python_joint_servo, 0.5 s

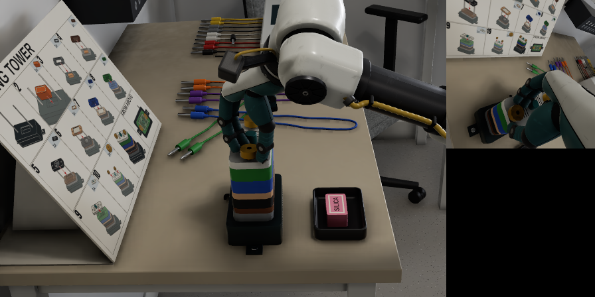R joints 36 -9 80 -38 -92 49, 574 -245 1002, 0 0 -100, 59 -81 0, 31, tips 15 24 124, 24 70 125, 7 71 125, -10 40 59, -21 40 55. Torso joints 424. Base. Camera 599 524 1441, 1 -87 -50, -100 3 -8
arm.servo_j([0.621, -0.164, 1.393, -0.669, -1.606, 0.847])
arm.gripper.move(0.031)
arm.move_thumb(0.015, 0.024, 0.124)
arm.move_index(0.024, 0.070, 0.125)
arm.move_middle(0.007, 0.071, 0.125)
arm.move_ring(-0.010, 0.040, 0.059)
arm.move_little(-0.021, 0.040, 0.055)
torso.move(0.424)
base.move(0.000, 0.000, 0.000)

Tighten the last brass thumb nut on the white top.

arm.servo_j([0.547, 0.109, 1.653, 0.222, -1.560, -0.152])
arm.gripper.move(0.033)
arm.move_thumb(0.015, 0.022, 0.124)
arm.move_index(0.024, 0.071, 0.125)
arm.move_ring(-0.010, 0.041, 0.065)
arm.move_little(-0.022, 0.040, 0.058)
